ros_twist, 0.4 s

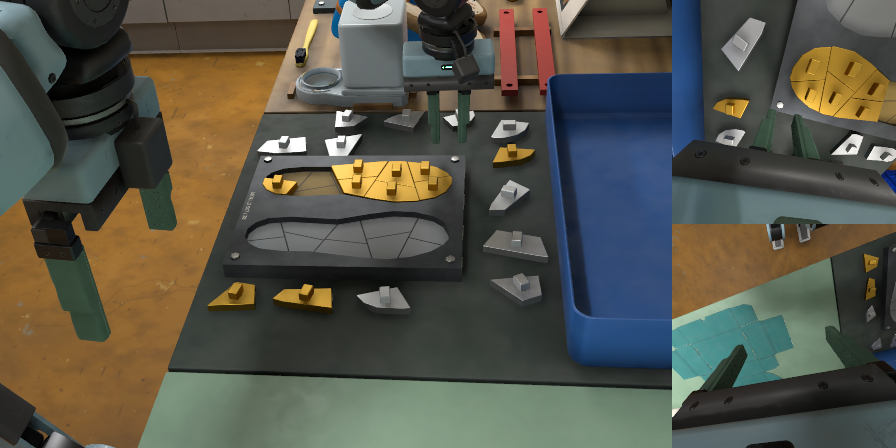R 424 -145 299, 0 0 -100, 0 100 0, 110. L 567 439 61, 0 0 -100, -99 -15 0, 23. Base. Camera 715 -590 695, -23 77 -60, 97 23 -9

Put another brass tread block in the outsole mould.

right_twist: {linear: {x: 0.000, y: 0.000, z: 0.000}, angular: {x: 0.00, y: 0.00, z: 0.00}}
right_gripper: {position: 0.110}
left_twist: {linear: {x: 0.160, y: 0.067, z: -0.035}, angular: {x: 0.01, y: -0.01, z: 0.03}}
left_gripper: {position: 0.023}
cmd_vel: {linear: {x: 0.000, y: 0.000}, angular: {z: 0.000}}
